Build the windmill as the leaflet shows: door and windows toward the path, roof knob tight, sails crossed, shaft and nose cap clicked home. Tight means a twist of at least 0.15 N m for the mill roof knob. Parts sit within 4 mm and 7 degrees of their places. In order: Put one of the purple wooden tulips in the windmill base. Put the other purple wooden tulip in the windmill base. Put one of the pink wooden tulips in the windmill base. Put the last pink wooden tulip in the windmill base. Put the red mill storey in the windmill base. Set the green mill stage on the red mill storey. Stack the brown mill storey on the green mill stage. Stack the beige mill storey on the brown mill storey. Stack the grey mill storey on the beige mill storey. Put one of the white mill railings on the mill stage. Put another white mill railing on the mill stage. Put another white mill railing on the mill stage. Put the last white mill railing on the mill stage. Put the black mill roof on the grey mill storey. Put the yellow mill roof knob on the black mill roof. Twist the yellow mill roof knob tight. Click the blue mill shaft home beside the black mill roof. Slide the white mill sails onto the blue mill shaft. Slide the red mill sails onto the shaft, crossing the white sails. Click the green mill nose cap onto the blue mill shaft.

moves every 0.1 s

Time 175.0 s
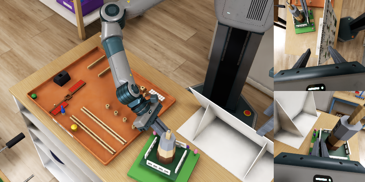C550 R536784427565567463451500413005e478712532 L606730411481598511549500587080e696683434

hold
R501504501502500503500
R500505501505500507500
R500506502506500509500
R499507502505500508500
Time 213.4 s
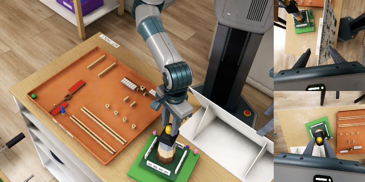C550 R529741413500600499444500583038e511675498 L606730411481598511549500587080e696684435

R500499502500434500500
R500499502500436500500
R500500502500445500500
R500499502500458500500
R500499502500475500500
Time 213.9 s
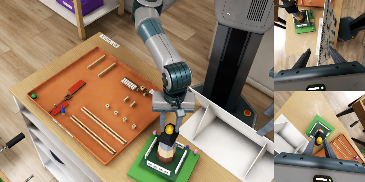C550 R529741413500600499400500504038e510677497 L606730411481598511549500587080e696684435

hold
hold
hold
hold
R500499501499500500476
hold
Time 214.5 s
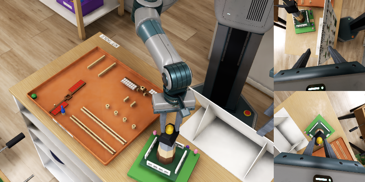C550 R529741413500600499401500489027e510677497 L606730411481598511549500587080e696684435

hold
R500499502500500500500
R500499502500506500500
R500499502500517500500
R500499502500533500500e506497496
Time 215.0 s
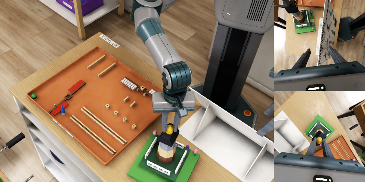C550 R529741413500600499400500501026e510677498 L606730411481598511549500587080e696684435

R500499502500548500500
R500499502500559500500
R500499502500564500500
R500499502500565499500
R500499502500566499500
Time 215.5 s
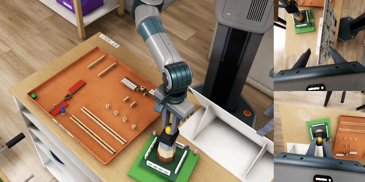C550 R529741413500600499439501579026e510675498 L606730411481598511549500587080e696684435

R500499502500566499500
R500499502500566499500e506496496
R500499502500565500500
R500499502500566500500
R500499502500566500500
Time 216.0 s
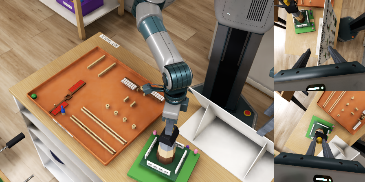C550 R529741413500600499535501594026e511672498 L606730411481598511549500587080e696684435

R500499502500566499500
R500499502500565500500
R500499502500565500500
R500499502500566500500
R500499502500566499500e507495497
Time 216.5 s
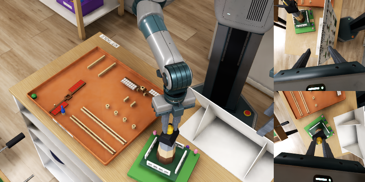C550 R529742413500600500598500521026e512670498 L606730411481598511549500587080e696684435

R500499502500566499500
R500499502500566500500
R500499502500566500500
R500499502500566500500
R500499502499566500500
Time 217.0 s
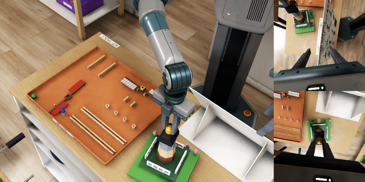C550 R529742413500600500569500428026e513667498 L606730411481598511549500587080e696684435

R500499502499566500500
R500499502500565499500
R500499502500565499500e509494496
R500499502500566499500
R500499502500566500500
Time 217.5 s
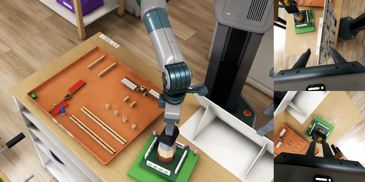C550 R529742413500600499476500403026e515663498 L606730411481598511549500587080e696683435

R500499502500566500500
R500499502500565500500
R500499502500560500500
R500499502500549500500
R500499502500533500500
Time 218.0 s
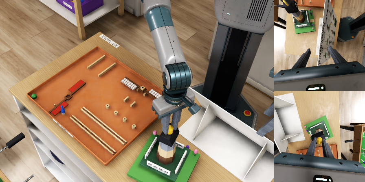C550 R529742413500600499409500458026e518659498 L606730411481598511549500587080e696684435

R500499502500517500500
hold
hold
hold
R500499502500500500512
hold
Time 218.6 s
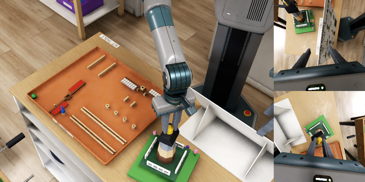C550 R529742413500600499406500467030e518659498 L606730411481598511549500587080e696684435

hold
hold
R500499501500498500500
R500499501500489500500
R500499502500477500500
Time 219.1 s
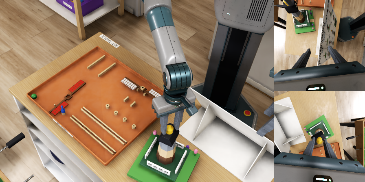C550 R529742413500600500408500460038e518659498 L606730411481598511549500587080e696684435

R500499502500459500500
R500499502500446500500
R500499502500437500500
R499499502499435500500
R499499502499434500500
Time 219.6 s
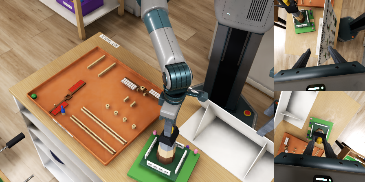C550 R529742413500600499470499404038e516663498 L606730411481598511549500587080e696684435

R499499502500434500500
R500499501500434501500e502510496
R501499501500434501500
R501500501499434501500
R501499502500434500500
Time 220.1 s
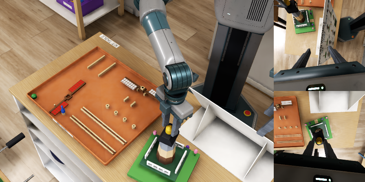C550 R529742413500600499566500425038e514666498 L606730411481598511549500587080e696684435

R499499502500435500500
R499499502500435500500
R499499502500434500500
R500499502500434500500
R500499502500434500500
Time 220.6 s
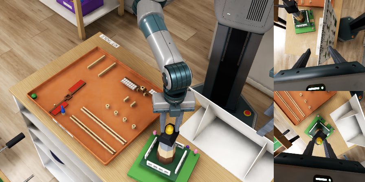C550 R529741413500600500599500515038e512670498 L606730411481598511549500587080e696684435

R500499501499434500500
R500500502500434500500e503506497
R500499502500434501500
R500499502500434501500
R501499501500434500500
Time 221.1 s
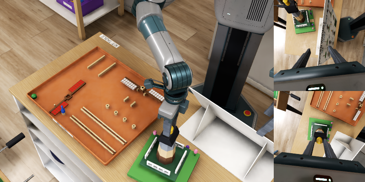C550 R529742413500600499539501592038e511672498 L606730411481598511549500587080e696684435

R500499501500435500500
R500499501500435500500
R500499502500434500500
R500499502500434501500
R500499502500434500500
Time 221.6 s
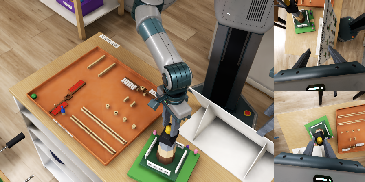C550 R529742413500600499443501582038e511675498 L606730411481598511549500587080e696684435

R500499502500434501500
R500499502500434500500
R500499502500436501500
R499499502500446500500
R500499502500458500500e504501498
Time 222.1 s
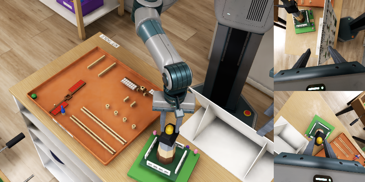C550 R529742413500600500400500503038e510677497 L606730411481598511549500587080e696684435

R500499502500475500500
hold
R500499501
hold
hold
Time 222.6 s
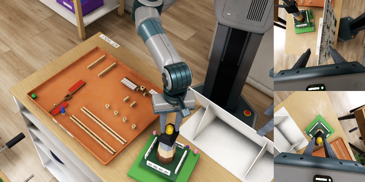C550 R529742413500600500401500487038e510676497 L606730411481598511549500587080e696684435

R500499502499500500476
hold
hold
R500499502500500500500
R500499502500502500500
R500499502500511500500
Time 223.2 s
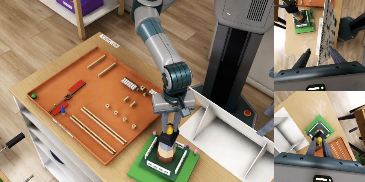C550 R529742413500600499401500488025e510676498 L606730411481598511549500587080e696684435

R500499502500524500500
R500499502500541500500
R500499502500554500500
R500499502500562499500
R500499502500565499500
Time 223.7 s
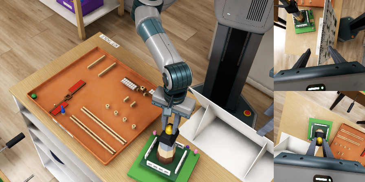C550 R529742413499600499417500556025e510676498 L606730411481598511549500587080e696684435

R500499502500566499500
R500499502500566499500
R500499502500566499500
R500499502499566499500e504496498
R500499502499566499500
